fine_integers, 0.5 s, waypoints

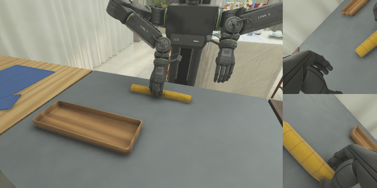R 514 -65 20, -7 0 -100, 100 7 -7, 22, tips 12 21 105, 17 57 106, 3 55 106, -11 55 102, -23 57 92. L 453 158 103, 0 0 -100, -100 5 0, 46, tips 12 -10 104, 18 -69 105, 3 -69 106, -11 -69 102, -23 -70 92. Base. Camera 1111 38 403, -79 -26 -55, -31 95 0
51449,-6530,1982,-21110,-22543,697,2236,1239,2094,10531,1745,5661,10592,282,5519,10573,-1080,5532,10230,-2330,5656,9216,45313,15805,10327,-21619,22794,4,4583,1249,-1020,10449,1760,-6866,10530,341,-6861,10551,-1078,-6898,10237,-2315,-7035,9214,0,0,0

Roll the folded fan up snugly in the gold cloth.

50739,-6436,2256,-18800,-20075,4287,685,1450,3948,9913,1749,4479,10292,388,4922,10347,-1080,4718,10231,-2329,4874,9216,45308,15806,10329,-21620,22795,9,4557,1258,-999,10449,1753,-6889,10544,344,-6880,10555,-1075,-6917,10239,-2276,-6996,9203,10,-6,-1
